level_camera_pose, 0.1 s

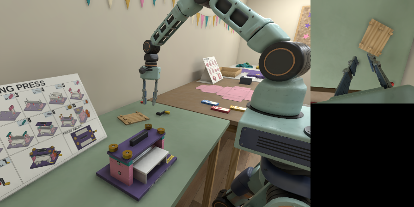R -24 306 929, -2 100 -7, -97 0 25, 38. Base. Camera 1203, 1 33 95, 100 -3 0
R494577482498600493403500525038 B500500500

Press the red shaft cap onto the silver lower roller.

R491577494501600509402499520038
